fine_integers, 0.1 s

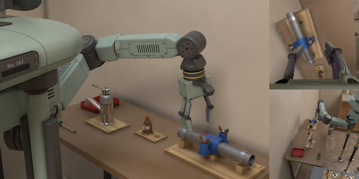R 593 -335 946, 12 -10 -99, -76 64 -16, 68. Base. Camera -465 -631 1413, 85 41 -32, 44 -90 0
59266,-33470,94555,-12944,27804,-2206,6765,0,0,0

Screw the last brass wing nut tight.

57914,-32244,95655,-12715,27302,-3656,8458,-4,0,2
